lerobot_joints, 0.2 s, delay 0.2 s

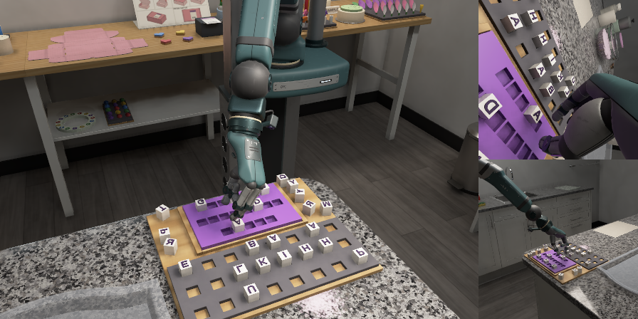R joints 30 33 107 1 -43, 568 -312 71, -6 -44 -89, 99 5 -9, 15, tips 15 26 124, 15 68 126, 6 44 74. Torso joints 682. Base. Camera 1143 -484 561, -80 26 -54, 31 95 0
{"j1.pos": 30.4, "j2.pos": 33.0, "j3.pos": 106.7, "j4.pos": 0.7, "j5.pos": -43.4, "grip.pos": 16, "thumb_x.pos": 15.0, "thumb_y.pos": 26.0, "thumb_z.pos": 124.4, "index_x.pos": 15.4, "index_y.pos": 68.3, "index_z.pos": 125.9, "middle_x.pos": 6.1, "middle_y.pos": 43.6, "middle_z.pos": 74.4, "t1.pos": 681.6, "forward.pos": 0.0, "left.pos": 0.0, "turn_left.pos": 0.0}

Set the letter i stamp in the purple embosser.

{"j1.pos": 23.8, "j2.pos": 42.8, "j3.pos": 86.3, "j4.pos": 19.1, "j5.pos": -29.7, "grip.pos": 16, "thumb_x.pos": 15.2, "thumb_y.pos": 25.9, "thumb_z.pos": 124.4, "index_x.pos": 15.3, "index_y.pos": 68.0, "index_z.pos": 125.8, "middle_x.pos": 6.0, "middle_y.pos": 43.7, "middle_z.pos": 74.7, "t1.pos": 681.6, "forward.pos": 0.0, "left.pos": 0.0, "turn_left.pos": 0.0}
